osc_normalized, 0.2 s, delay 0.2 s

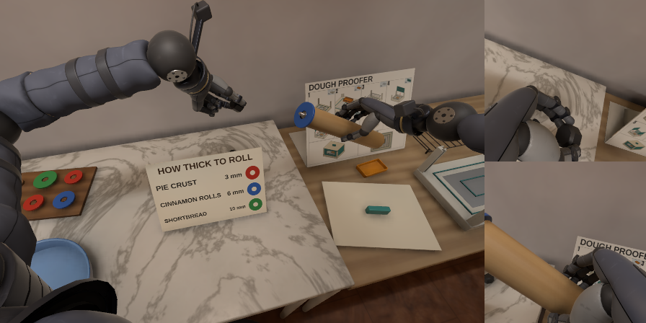R 649 -80 240, -1 53 -85, 88 41 25, 41, tips 15 18 124, 22 74 125, 4 74 125, -13 75 121, -27 73 109. L 568 189 317, 41 -66 -63, -43 -75 50, 27, tips 15 -25 125, 24 -66 126, 6 -68 126, -10 -41 61, -21 -40 55. Base. Camera 124 24 659, 61 20 -77, 31 -95 0

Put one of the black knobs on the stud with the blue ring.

[0.000, 0.000, 0.000, 0.000, 0.000, 0.000, 0.45, 0.000, 0.000, 0.000, 0.000, 0.000, 0.000, 0.000, 0.000, 0.000, 0.000, 0.000, 0.000, 0.000, 0.000, 0.000, -0.047, -0.225, 0.037, -0.119, 0.058, 0.068, 0.75, 0.000, -0.016, -0.006, 0.000, 0.010, 0.002, 0.000, 0.011, -0.002, -0.006, 0.000, -0.007, 0.008, 0.000, -0.007, 0.000, 0.000, 0.000]
